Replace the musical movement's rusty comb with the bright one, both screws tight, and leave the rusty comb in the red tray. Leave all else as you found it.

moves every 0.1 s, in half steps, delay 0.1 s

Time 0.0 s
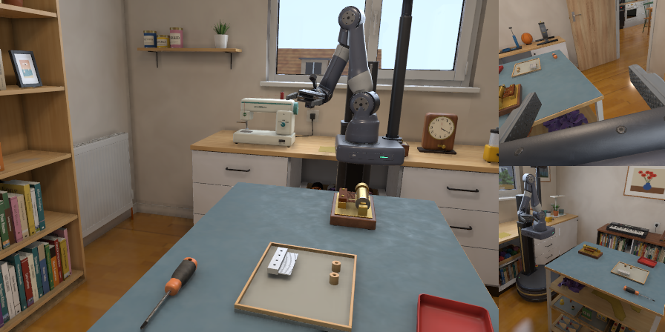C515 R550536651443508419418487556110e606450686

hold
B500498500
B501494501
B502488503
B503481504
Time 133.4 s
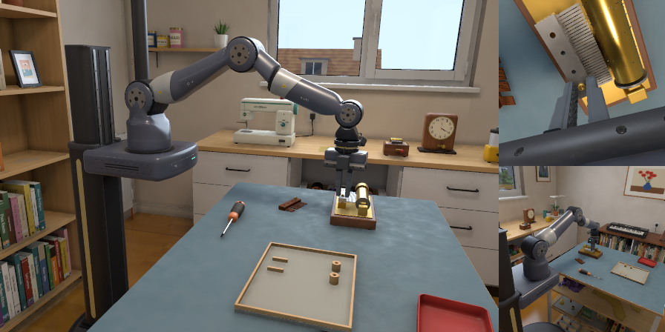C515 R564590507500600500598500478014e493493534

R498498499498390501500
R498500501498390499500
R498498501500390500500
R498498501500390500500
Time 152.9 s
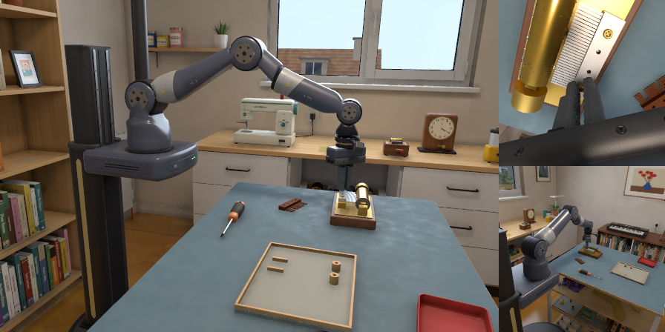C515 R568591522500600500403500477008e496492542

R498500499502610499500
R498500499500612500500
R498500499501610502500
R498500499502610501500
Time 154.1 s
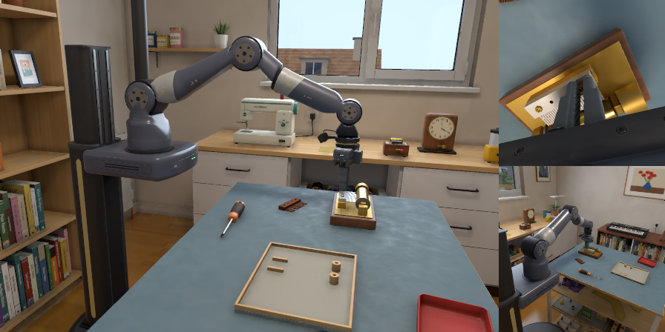C515 R568591522500600500564501576008e496492542

R498500499502610499500
R498500501502612499500
R498500501501612498500
R498500501501610498500
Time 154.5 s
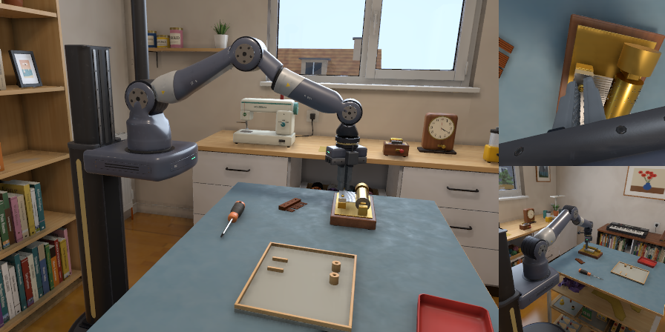C515 R568591522499600500600501503008e496492542

R498500501502610499500
R498500501502612499500
R498500501502612499500
R498500501502610499500
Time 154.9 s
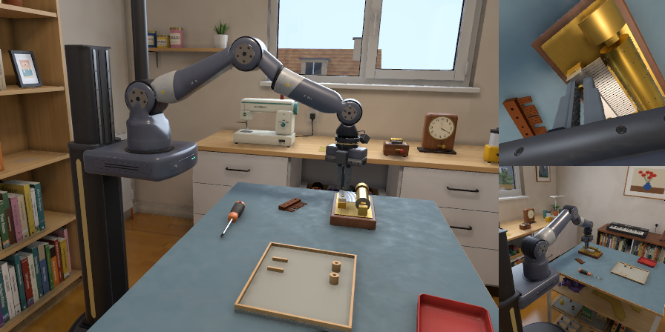C515 R568591522499600500569500428008e496492542

R498500501499608498500
R498500501500596500510
R498500501502520499506
R500500500499436498500
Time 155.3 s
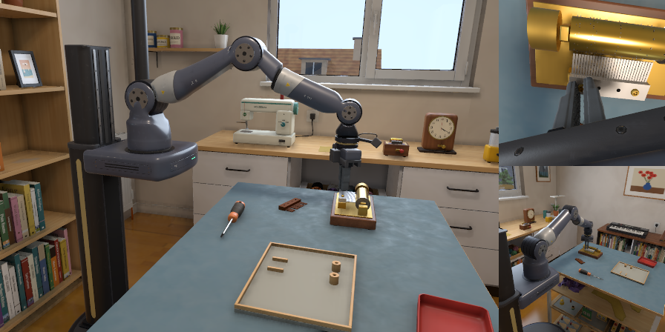C515 R568591522499600500506500400012e496492542

R499498498499396498500
R500498500499388498500
R498496499499390498500
R498496499498390499500
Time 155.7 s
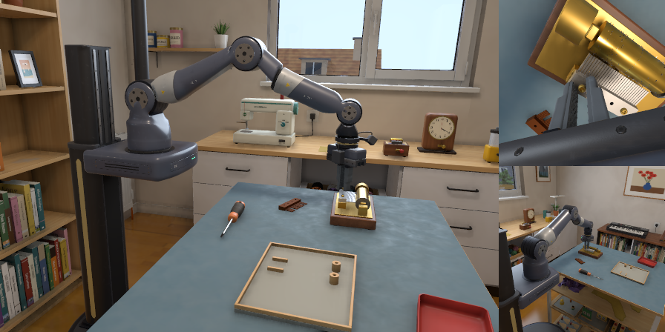C515 R568591522500600500573500432014e496492542

R498496499498388501500
R498496501500390500500
R498496501500390500500
R498496499499390498500
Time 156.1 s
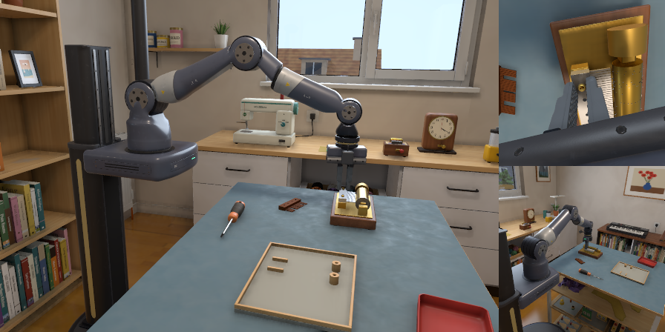C515 R568590522500600500600500509014e496492542

R498498501499390498500
R498498501498388501500
R498498501498388501500
R498498499500390500500
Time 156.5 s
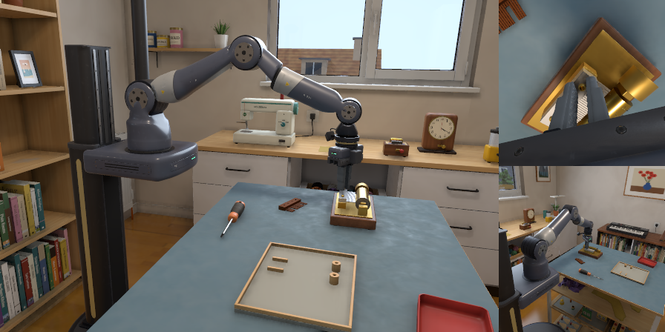C515 R568590522500600500560500580014e496492542

R498498499500392500500
R498500501499392498500
R498500501499390498500
R498498499498388501500
